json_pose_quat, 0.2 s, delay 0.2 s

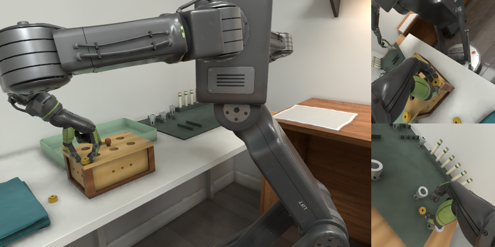R 49 -734 840, 0 0 -100, 98 -20 0, 35, tips 15 22 124, 24 72 125, 6 72 125, -10 40 66, -21 40 59. L 400 177 886, 0 -1 -100, 79 61 0, 16, tips 15 -31 124, 24 -64 126, 6 -61 124, -10 -40 63, -21 -39 57. Base. Camera -26 768 1192, 22 -92 -31, -97 -22 -3
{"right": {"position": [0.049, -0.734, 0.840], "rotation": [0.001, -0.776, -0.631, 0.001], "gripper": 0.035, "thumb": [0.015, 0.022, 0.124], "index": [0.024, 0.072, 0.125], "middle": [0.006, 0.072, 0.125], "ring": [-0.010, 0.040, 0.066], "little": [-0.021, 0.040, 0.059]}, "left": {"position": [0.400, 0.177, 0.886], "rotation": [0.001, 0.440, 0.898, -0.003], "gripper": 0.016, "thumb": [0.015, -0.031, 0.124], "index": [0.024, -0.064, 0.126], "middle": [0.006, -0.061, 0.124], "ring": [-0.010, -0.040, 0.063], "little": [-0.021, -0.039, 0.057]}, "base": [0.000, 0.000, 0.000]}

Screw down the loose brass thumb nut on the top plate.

{"right": {"position": [0.050, -0.734, 0.840]}, "left": {"position": [0.400, 0.176, 0.886], "rotation": [0.001, 0.585, 0.811, -0.003], "gripper": 0.001, "thumb": [0.017, -0.052, 0.117], "index": [0.022, -0.050, 0.122], "middle": [0.006, -0.053, 0.121], "ring": [-0.010, -0.040, 0.059], "little": [-0.021, -0.039, 0.054]}}
